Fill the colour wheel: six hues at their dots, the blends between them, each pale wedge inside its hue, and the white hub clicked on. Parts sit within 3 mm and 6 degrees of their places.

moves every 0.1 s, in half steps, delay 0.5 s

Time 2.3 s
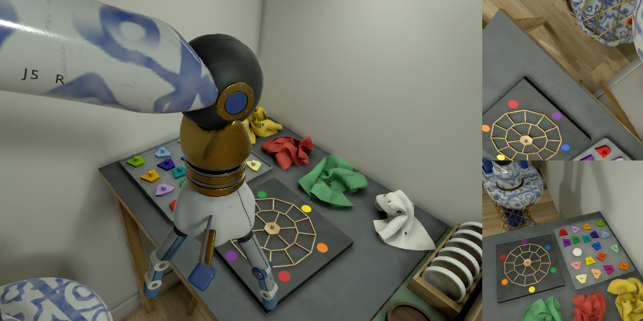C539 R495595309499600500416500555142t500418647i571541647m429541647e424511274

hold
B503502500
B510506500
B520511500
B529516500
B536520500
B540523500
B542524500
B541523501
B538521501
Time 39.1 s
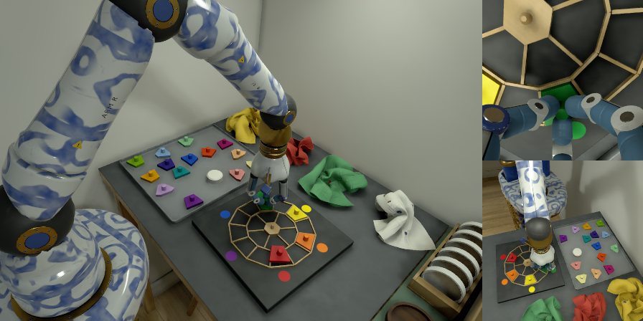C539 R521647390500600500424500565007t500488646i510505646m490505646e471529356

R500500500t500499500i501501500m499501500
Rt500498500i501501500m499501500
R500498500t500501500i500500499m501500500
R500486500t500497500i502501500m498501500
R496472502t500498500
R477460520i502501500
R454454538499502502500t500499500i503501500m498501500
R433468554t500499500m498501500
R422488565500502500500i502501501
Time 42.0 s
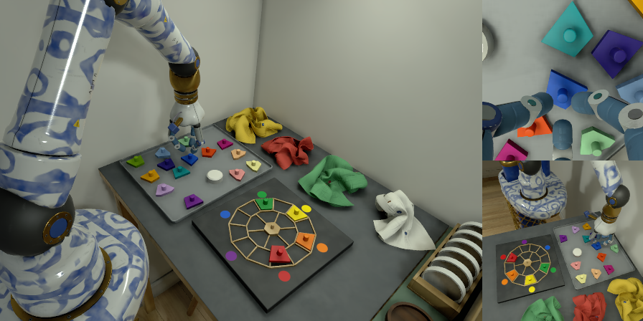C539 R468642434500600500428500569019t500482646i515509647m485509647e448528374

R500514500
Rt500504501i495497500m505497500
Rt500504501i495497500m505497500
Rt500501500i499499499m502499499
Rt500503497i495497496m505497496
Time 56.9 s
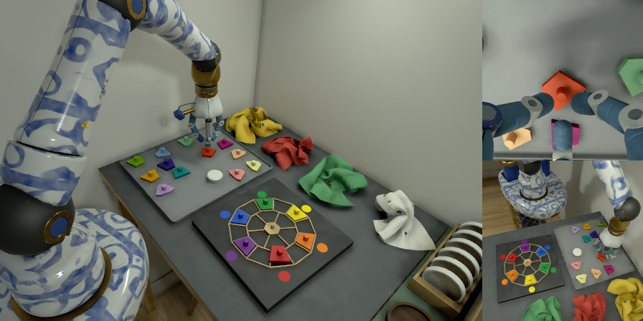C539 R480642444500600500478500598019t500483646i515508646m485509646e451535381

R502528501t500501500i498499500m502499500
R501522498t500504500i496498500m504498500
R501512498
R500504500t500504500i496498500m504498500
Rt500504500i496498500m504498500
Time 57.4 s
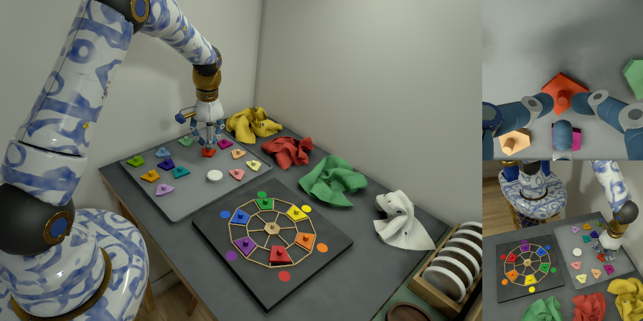C539 R481646444500600500478500598019t500483646i515508646m485509646e452537383

Rt500502500i496497500m504498500
Rt500501500i498499499m501499499
Rt500503498i494497496m505497497
R500488500t500507496i490495494m509495494
R501474496500502500500t500508495i489493493m511494493
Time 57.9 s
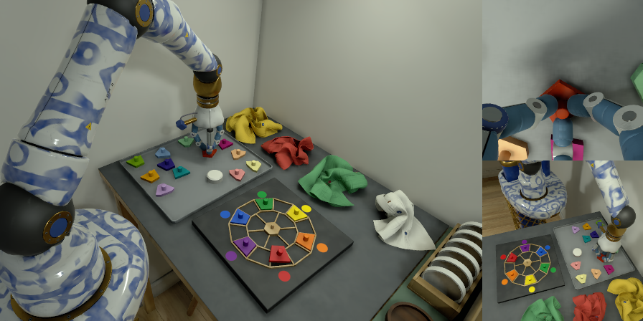C539 R481650444500600500478500598010t500487646i511506647m489507647e453539384

R508456483500516500500t500508496m510494494e485476480
R519446469500534500500
R532458451500548500500i490494494
R544480433499556502500
R547492425499558502500
R547498425500558500500
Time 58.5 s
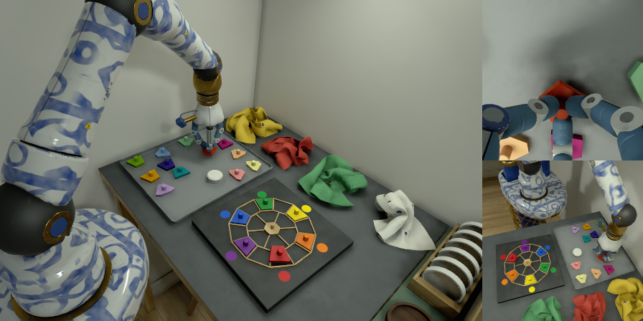C539 R481646443500600500481500598007t500488646i510506646m490506646e451536381

R549500424500558500500
R549500424500558500500
R549500424500558500500
R549500424499558502500
R550500422499560502500
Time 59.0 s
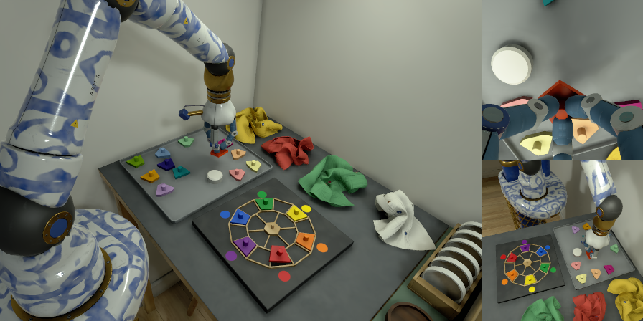C539 R490638429500600500524500597007t500488646i510506646m490505646e451529374

R547500425498558499500
R549500424498558499500
R549500424500558500500
R549500424500558500500
R547500425500558500500
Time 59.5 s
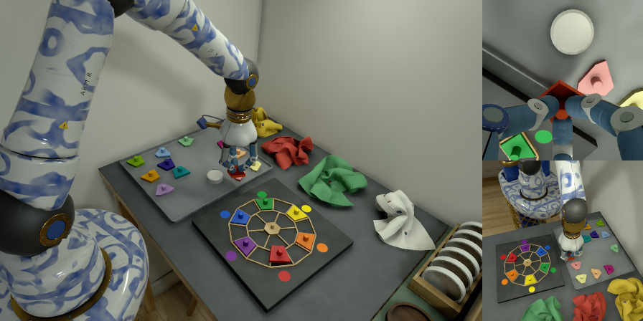C539 R505638406500600501576500565007t500488646i510506646m490505646e454525366

R549500424500558500500
R549500424498558499500
R547498425498558499500
R546498427500556500500
R545502428500552500500e529516503
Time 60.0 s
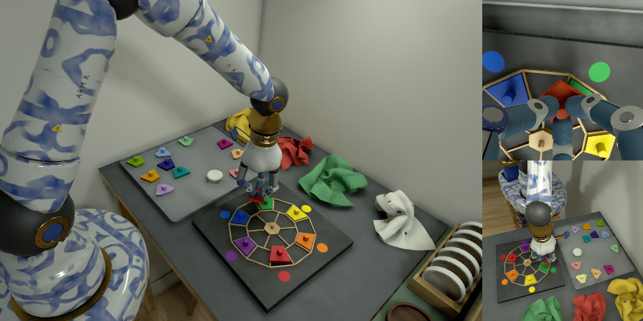C539 R518638384500600501599500514007t500488646i510506646m490505646e458525361

R541506436498544499500
R528510456498526499500
R517510475500512500500
R506508489
hold
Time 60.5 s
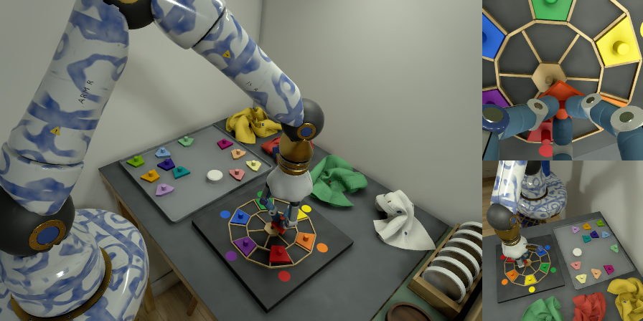C539 R531638363500600500592500460007t500488646i510506646m490505646e466528360

R500500500
hold
R500500500
R500506500500498500500
R500514500
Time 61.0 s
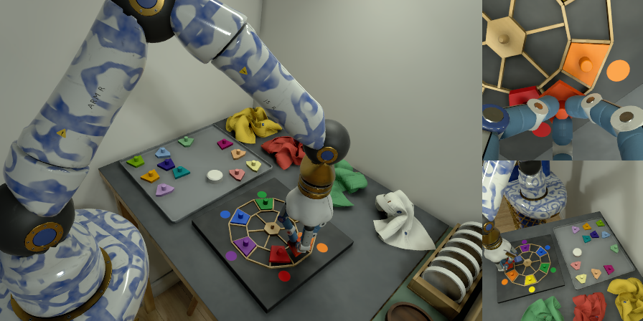C539 R536641354500600500583500444007t500488646i510506646m490505646e470530360

R502520501500498500500
R503520500i491493494m509495495
R501518498
R500514500
R499510502
R500506500
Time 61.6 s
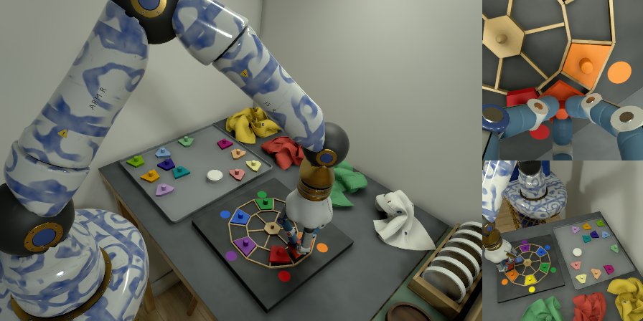C539 R536643354500600500584500445007t500488646i510506646m490505646e472531360

hold
hold
Rt500504499i495497498m505497498
R500500500t500499500i500500501m501500500
Ri501500500m499501500
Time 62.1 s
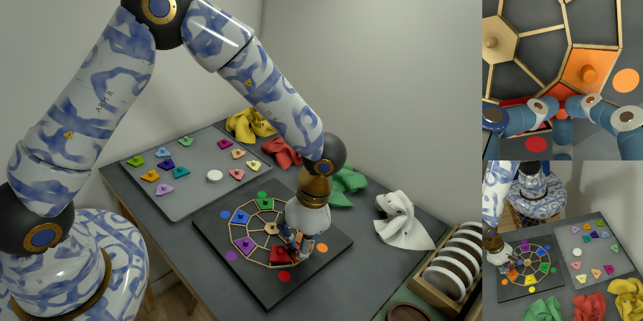C539 R537647355500600500584500446007t500488646i510505646m490505646e473533361

Rt500498500i501501500m499501500
hold
Rm499500500
Ri501500499
R500498500i502501499m498501499
R500486500t500499500i503501500m498501500
R496472502500496500500t500498500i503502500m497502500
R476460514500480500500t500498500i502502501
R451456529500464500500t500498500
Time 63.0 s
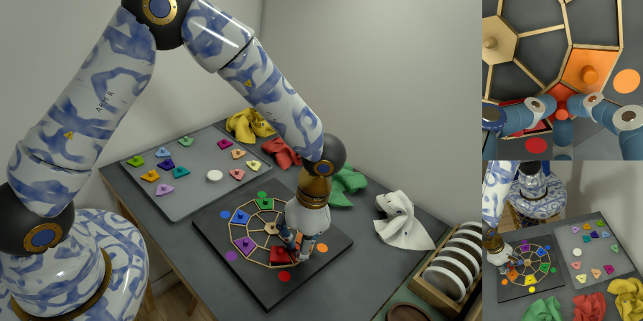C539 R537647354500600500584500446011t500485646i512506647m488507646e473533361

R431470542500454500500m499501501
R419490550499448502500i501500500
R415500555499444502500
R415500555500444500500
R412500555500444500500
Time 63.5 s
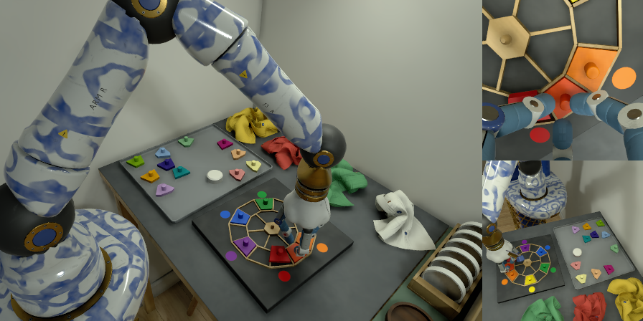C539 R533640357500600500589500455017t500483646i515508646m486508646e466527358

R412500555499444502500
R414500556500444503500
R415500555500444503500
R413500553499444502500
R413498553500446500500
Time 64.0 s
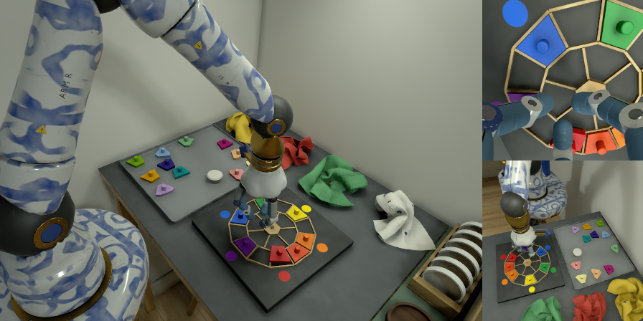C539 R511638371501600500600499504019t500482646i515509646m485509647e451519354

R413498553502446501500
R413500553500444503500
R415500555500446503500
R415500555502444501500
R415500555500444500500
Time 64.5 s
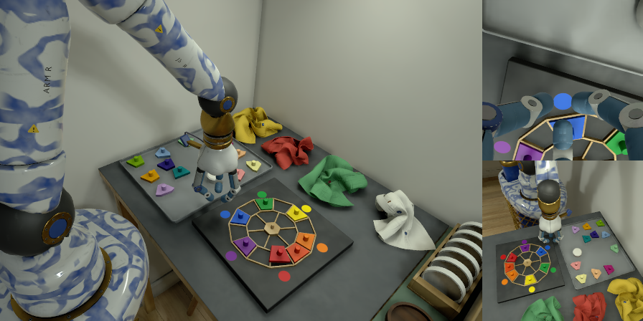C539 R489638385501600499586500551019t500482646i516509646m485509647e443516352

R415500555500446500500
R417506552502450501500
R428512545500456503500
R452520531500472503500
R479524514502488501500
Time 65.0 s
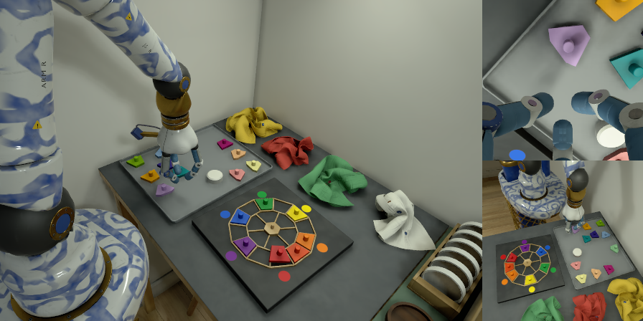C539 R463638402501600500543500590019t500482646i516509646m485509647e435515353

R493516502
hold
R500500500
hold
R502502501
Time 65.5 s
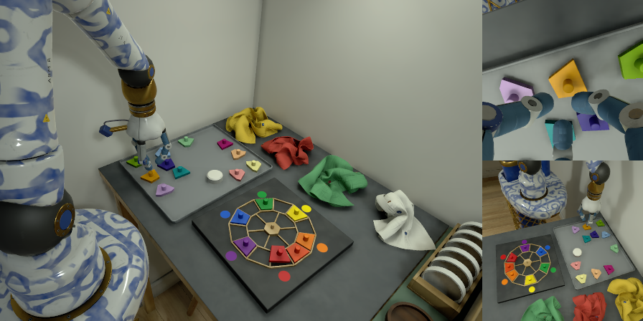C539 R445641413500600500507500600019t500482646i516509646m485509647e433518360

R503512500
R503522500
R503526500
R503524500t500502500i498499500m503498500
R501520498t500504500i496498500m505497500
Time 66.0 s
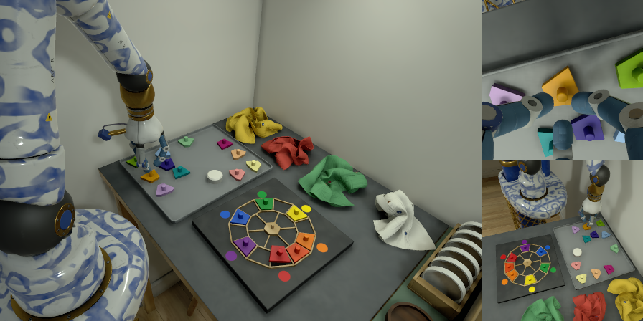C539 R445643414500600500506500600019t500482646i516509646m485509647e433518361

R500512500i496498500
Rt500504500i496498500m505497499
R500502500t500504500i495498500m505497499
Rt500499500i499500500m505497500
Rt500501499i497498498m502499498
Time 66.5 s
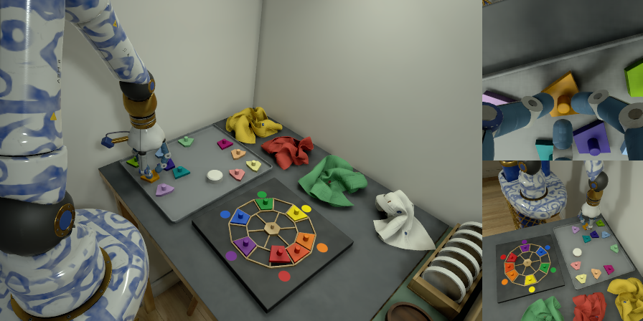C539 R445649413500600500506500600016t500484646i514508647m487508647e434521366

R500498500t500505497i493496496m506496496
R500488500t500509496i489494494m509495494
R504472498500504500500t500508497i491495495m508496495
R520452491500520500500t500507497
R541444484500538500500i491494495m508495495
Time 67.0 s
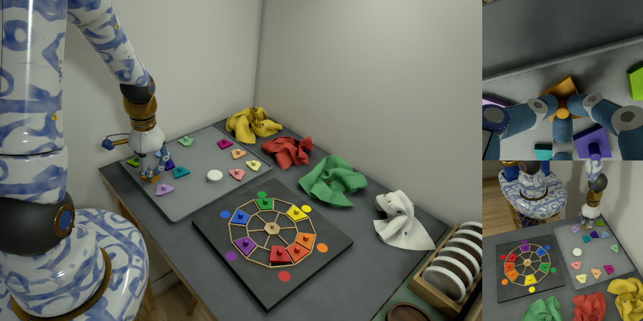C539 R445650413500600500506500600009t500486647i512507647m491505647e434521366

R565462473500552500500m509495495
R584484465500560500500t500508496i490493494m509494495
R591496463499560502500
R593498464499560502500e516504505
R593500464498562499500e517506508
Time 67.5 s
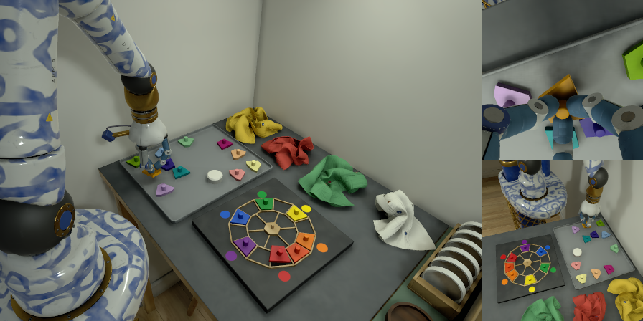C539 R450640412500600501521499598007t500488646i511506646m491505646e434517358

R593500462500562497500e522506508
R593500462498562499500
R594500463498562499500
R594500463500562500500
R591500463501562498500
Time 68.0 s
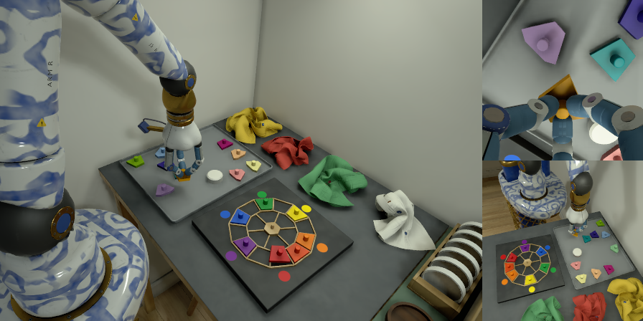C539 R474638402499600500571500570007t500488646i511506646m492505646e439517357

R593500462500562497500
R591498463498560499500
R593498464500560500500
R594500463501562498500
R593500462500562497500
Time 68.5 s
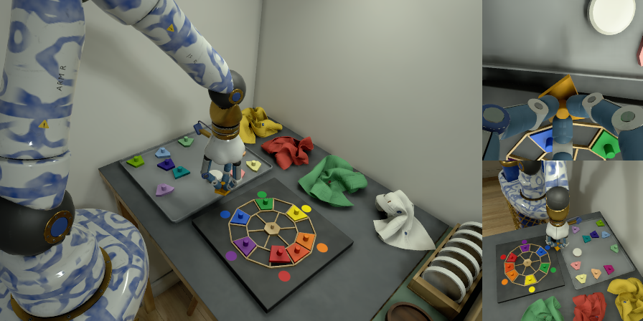C539 R500638391499600500598501518007t500488646i511506646m492505646e448520360

R591500463498560499500
R587502465501556498500
R579504469501548498500
R554508477500528497500
R531512487500512497500
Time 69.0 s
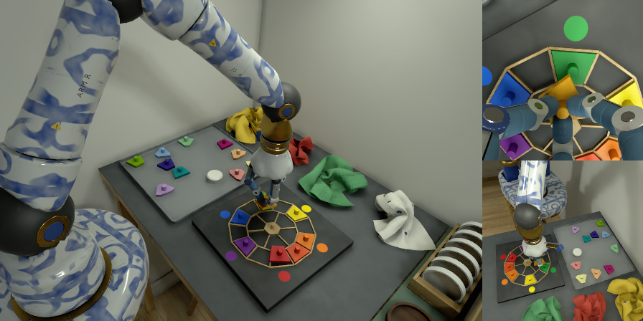C539 R525638380500600500591500459007t500488646i511506646m492505646e460528366

R513508493
Ri490492494m509495495
hold
hold
R500506500
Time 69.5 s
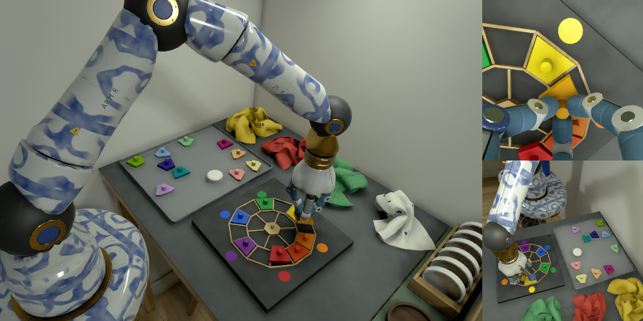C539 R543640373500600500571500430007t500488646i511506646m492505646e472537368

R500514500500502500500
R500520500
R500522500
R500518500
R500512500
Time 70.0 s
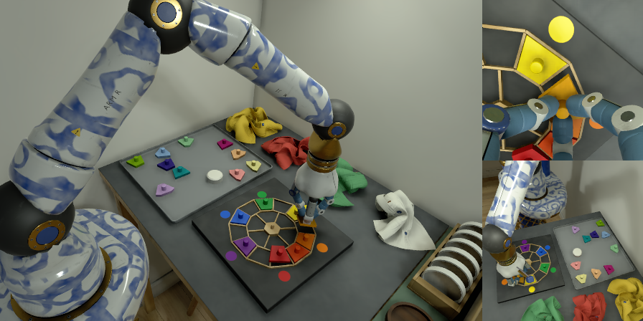C539 R543641373500600500571500430007t500488646i511506646m492505646e472537368

R500510500
R500508500
hold
hold
Rt500506497i493494495m507496496
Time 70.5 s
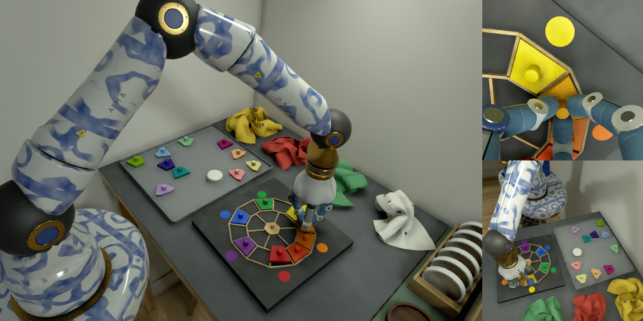C539 R543646373500600500570500429007t500488646i511506646m492505646e474539369

Rt500502499i497498499m502499499
Rt500499500i501500500m499500500
Rt500499500i501501500m499501500
Rt500498500i502501500m498501500
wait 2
Rt500499500i501500500
R500498500t500497500i503501500m498501500
R500486500t500496500i504502500
R495470503500496500500t500498500i503502500m496502500
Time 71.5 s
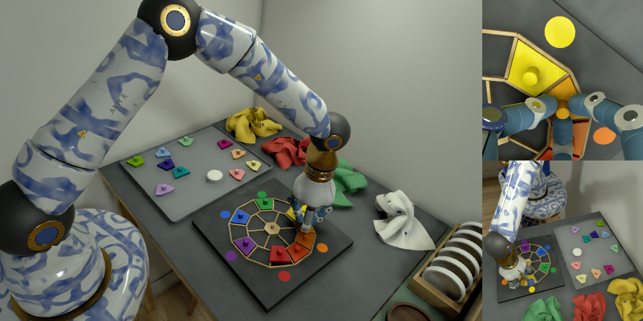C539 R543647373500600500571500429011t500485646i513507646m489506646e475540369

R473458514500482500500i501501500
R447454524500464500500
R423468535499452502500
R411488544499444502500m499501500
R405498547499442502500
R404500546499444502500e445472492
R404500546500442500500
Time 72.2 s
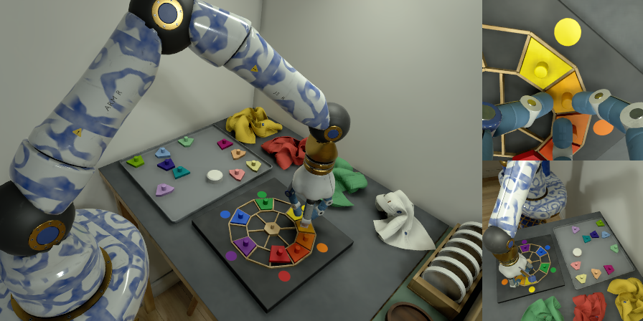C539 R539640375501600500577500436019t500482646i516509646m486508646e468533367

R403500547500442500500
R405500544499444502500
R403500547500442503500
R403500547500442503500
R404500546499442502500
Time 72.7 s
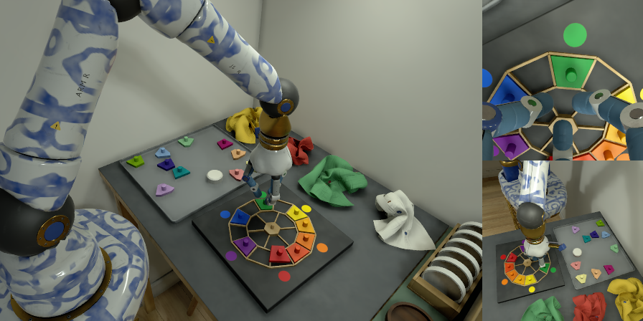C539 R515637387501600500599499484020t500482646i516509646m485509646e452523364

R406500547499444502500
R404500546502442501500
R403498547502442501500
R403498547500442500500
R403500547499442502500
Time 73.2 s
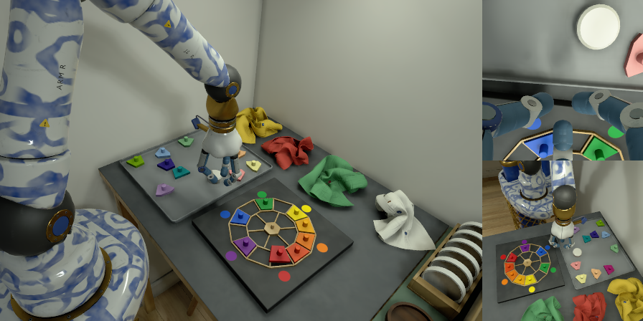C539 R488637400501600500592499539020t500482646i516509646m485509646e442519360

R404500546499444502500
R406500547502442501500
R407502546502444501500
R409506542500446500500
R419512537500454500500
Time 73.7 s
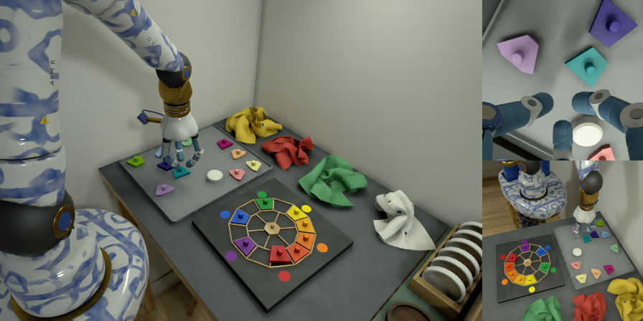C539 R461637413501600500557499582020t500482646i516509646m485509646e434518361

R446520526500472503500
R477524512500488503500
R493516505
hold
hold
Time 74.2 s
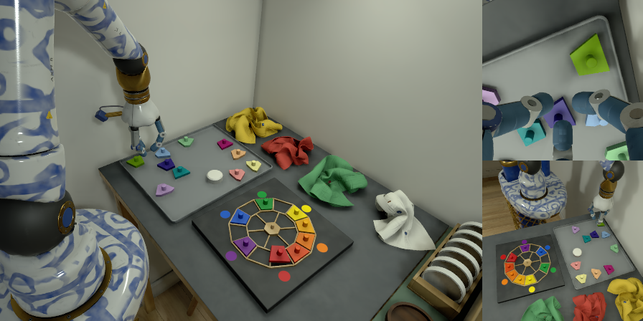C539 R436639426501600500508500600020t500482646i516509646m485509646e428521367

R501500498
R501502498
R501512498
R504522498
R503526500
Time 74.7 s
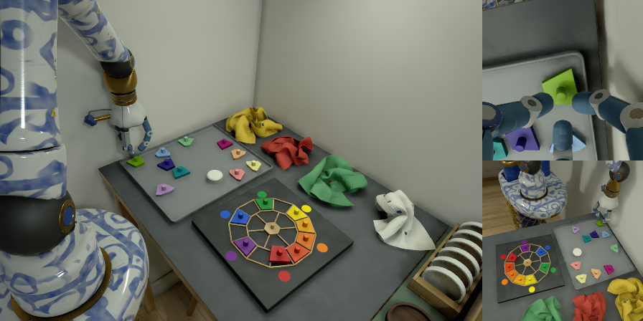C539 R431642429500600500499500600020t500482646i516509646m485509646e428523370

R501526498t500502500i498499500m501499500
R501520498t500504500i496498500m503498500
R500512500
R500506500t500504500i496498500m504498500
Rt500504500i496498500m504498500
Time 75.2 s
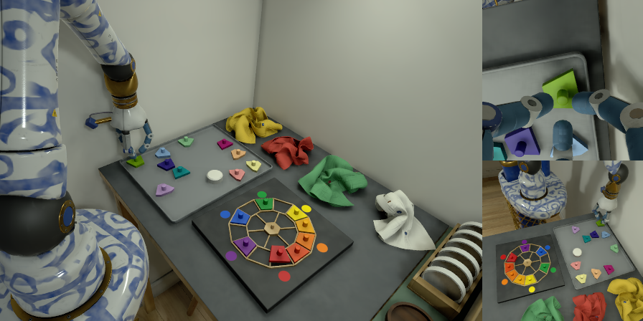C539 R431646428500600500499500600020t500482646i516509646m485509646e428524372

Ri496498500m504498500
Rt500499500i500499500m504498500
R500498500t500502499i496498498m503498498
R500488500t500506497i492495495m506496496
R504474498500502500500m506496496
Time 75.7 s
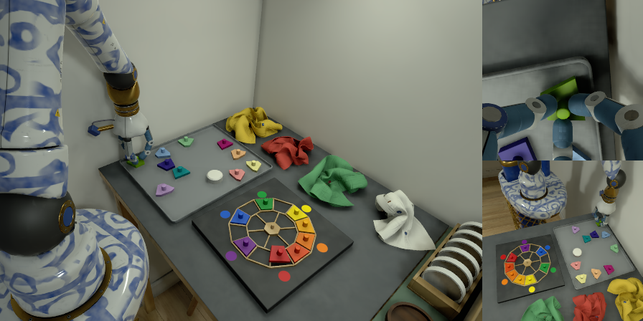C539 R431650428500600500499500600012t500486646i512507646m487507646e428526374

R516454493500510500500
R535444485500518500500
R564458475500524500500
R586480467500530500500t500507497i492495496m507496496e517486473
R596494464500532500500t500506497i493496496m506497496
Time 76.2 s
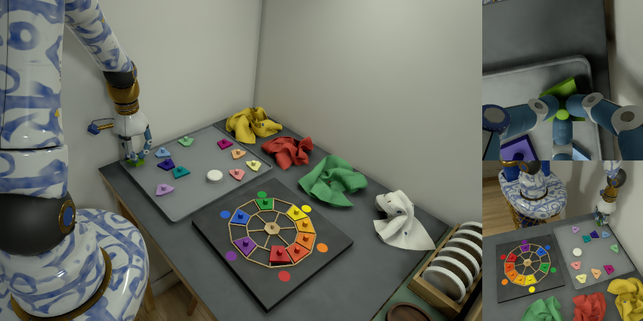C539 R432647428500600500500500600008t500488646i510506646m490506646e428524372

R596498464498532499500m507496496
R597500463498532499500m506496496
R595500461500532500500m506496497
R594500463500532500500
R596500464498532499500
